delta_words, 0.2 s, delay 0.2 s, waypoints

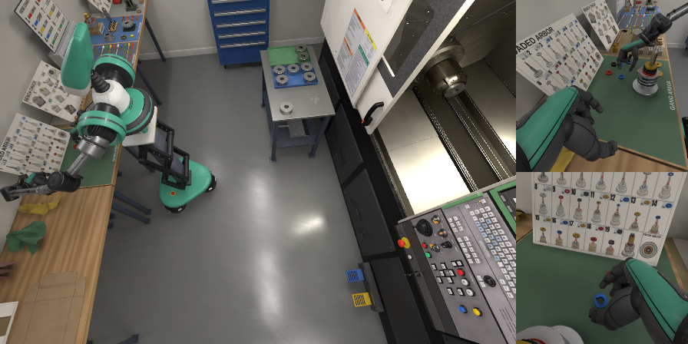R -1308 1293 859, 1 86 -52, -100 1 -1, 22, tips 15 21 124, 15 73 126, 6 44 74, -10 40 66, -22 39 59. L -1257 1159 514, 37 87 33, 67 -1 -74, 35, tips 15 -13 125, 15 -81 125, 7 -44 74, -10 -41 66, -21 -39 60. Base. Camera 1361, -2 90 43, 100 2 0

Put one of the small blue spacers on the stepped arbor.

R left 5 down 7 near 1 cw 7 tipleft 1 close 1t500500500i500500500m500500500r500500500l500500500 L left 1 tipaway 0 open 1t500501500i500500500m500500500r500500500l500500500 B500500500
